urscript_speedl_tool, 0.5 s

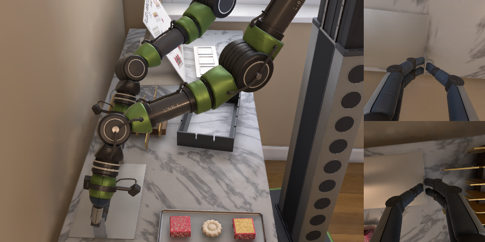R -189 803 964, -21 98 1, 5 0 100, 0, tips 0 -8 146, 12 7 147, -12 7 147. L -202 803 690, -20 98 1, -5 0 -100, 0, tips 0 9 145, 12 -7 147, -12 -7 147. Base. Camera 1725, 0 59 80, 100 0 0

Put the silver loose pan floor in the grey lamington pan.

speedl(in_tool([0.008, 0.004, -0.054, 0.00, 0.00, 0.00]), a=5) # right
rq_move(255) # right
set_thumb([0.000, 0.028, -0.022]) # right
set_index([0.000, -0.024, -0.015]) # right
set_middle([0.000, -0.026, -0.015]) # right
speedl(in_tool([-0.008, -0.006, -0.054, 0.00, 0.00, 0.00]), a=5) # left
rq_move(255) # left
set_thumb([0.000, -0.034, -0.026]) # left
set_index([0.000, 0.027, -0.017]) # left
set_middle([0.000, 0.027, -0.017]) # left
set_base([0.000, 0.000, 0.000])
